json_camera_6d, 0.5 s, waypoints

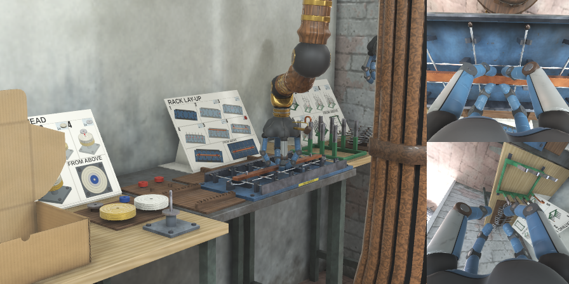R 642 -246 2463, -6 87 49, -29 -49 82, 44, tips 0 -32 179, 31 0 178, 0 31 178, -31 0 178. L 238 83 2246, 0 97 23, 7 23 -97, 28, tips 0 24 176, 21 4 176, -2 -24 176, -22 -5 176. Base. Camera 1353, 0 -98 -19
{"right": {"position": [0.642, -0.246, 2.463], "rotation": [-0.954, 0.092, -0.284, -0.292, -0.486, 0.824], "gripper": 0.044, "thumb": [0.000, -0.032, 0.179], "index": [0.031, 0.000, 0.178], "middle": [0.000, 0.031, 0.178], "ring": [-0.031, 0.000, 0.178]}, "left": {"position": [0.238, 0.083, 2.246], "rotation": [0.997, -0.019, 0.068, 0.071, 0.234, -0.970], "gripper": 0.028, "thumb": [0.000, 0.024, 0.176], "index": [0.021, 0.004, 0.176], "middle": [-0.002, -0.024, 0.176], "ring": [-0.022, -0.005, 0.176]}, "base": [0.000, 0.000, 0.000]}

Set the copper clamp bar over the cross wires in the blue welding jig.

{"right": {"position": [0.643, -0.246, 2.462], "rotation": [-0.954, 0.092, -0.284, -0.292, -0.486, 0.824], "gripper": 0.044, "thumb": [0.000, -0.033, 0.178], "index": [0.032, 0.000, 0.179], "middle": [0.000, 0.032, 0.179], "ring": [-0.031, 0.000, 0.179]}, "left": {"position": [0.238, 0.082, 2.246], "rotation": [0.998, -0.019, 0.066, 0.069, 0.233, -0.970], "gripper": 0.033, "thumb": [0.000, 0.028, 0.177], "index": [0.023, 0.004, 0.176], "middle": [-0.003, -0.026, 0.176], "ring": [-0.025, -0.005, 0.176]}, "base": [0.000, 0.000, 0.000]}
